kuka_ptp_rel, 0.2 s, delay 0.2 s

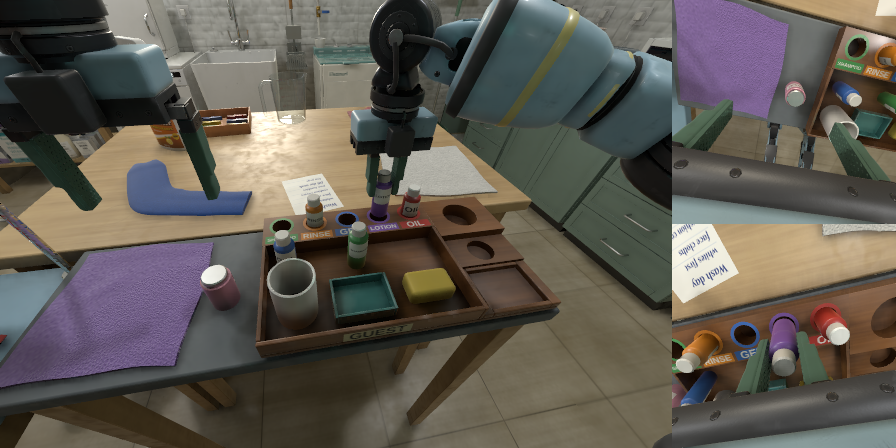R joints 138 27 -86 82 -79 101 -125, 577 -146 98, 0 1 -100, 1 -100 -1, 29. L joints 156 33 -91 97 118 -102 67, 477 144 189, 0 0 -100, 0 -100 0, 110. Torso joints 281. Base. Head -9 42. Camera 234 -13 338, 73 -11 -67, -15 -99 0

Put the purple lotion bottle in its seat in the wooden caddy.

R: PTP_REL {A1 -0.30, A2 0.20, A3 -0.07, A4 0.55, A5 -0.17, A6 -0.30, A7 0.29}
R: GRIP(26.5)
